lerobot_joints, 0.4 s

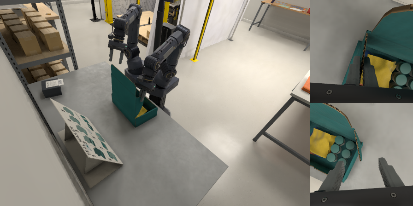R joints -92 25 -65 88 1 66 9, 424 -1 310, 39 13 -91, 31 -95 0, 59. L joints -33 12 -40 93 -13 54 1, 508 301 218, 37 3 -93, 7 -100 0, 5. Torso joints 426. Base. Camera 1066 756 885, -61 -39 -69, -61 78 10
{"right_j1.pos": -91.6, "right_j2.pos": 25.2, "right_j3.pos": -64.9, "right_j4.pos": 88.2, "right_j5.pos": 1.1, "right_j6.pos": 65.9, "right_j7.pos": 9.2, "right_grip.pos": 54, "left_j1.pos": -33.5, "left_j2.pos": 12.5, "left_j3.pos": -40.3, "left_j4.pos": 92.5, "left_j5.pos": -12.7, "left_j6.pos": 54.0, "left_j7.pos": 1.2, "left_grip.pos": 4, "t1.pos": 425.6, "forward.pos": 0.0, "left.pos": 0.0, "turn_left.pos": 0.0}

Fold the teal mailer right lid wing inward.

{"right_j1.pos": -92.2, "right_j2.pos": 23.6, "right_j3.pos": -65.2, "right_j4.pos": 89.2, "right_j5.pos": 0.1, "right_j6.pos": 65.1, "right_j7.pos": 7.9, "right_grip.pos": 54, "left_j1.pos": -39.7, "left_j2.pos": 14.0, "left_j3.pos": -45.4, "left_j4.pos": 92.9, "left_j5.pos": -14.7, "left_j6.pos": 54.1, "left_j7.pos": 11.6, "left_grip.pos": 7, "t1.pos": 425.4, "forward.pos": 0.0, "left.pos": 0.0, "turn_left.pos": 0.0}
